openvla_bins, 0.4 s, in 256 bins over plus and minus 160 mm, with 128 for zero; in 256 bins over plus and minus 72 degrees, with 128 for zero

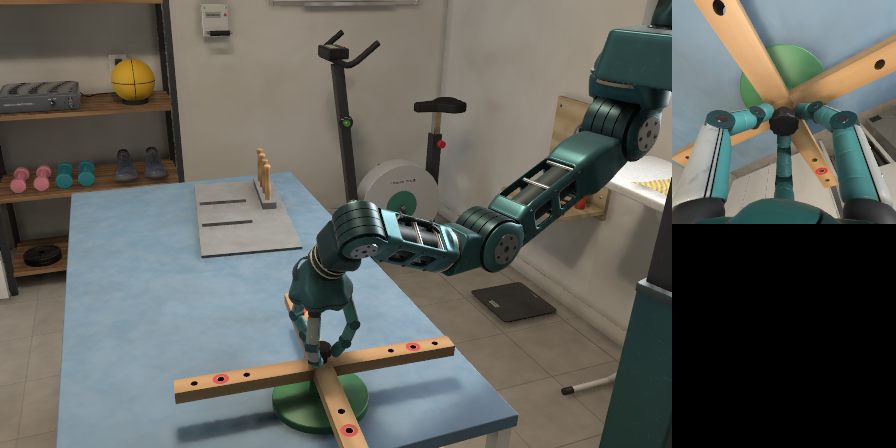R -24 201 972, -1 92 39, 73 28 -62, 29, tips 0 -23 152, 20 11 152, -19 11 152. Base. Camera 673, 2 -92 -40

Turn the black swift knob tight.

128 128 128 128 127 127 59 128 120 130 139 134 132 117 134 132 128 128 128
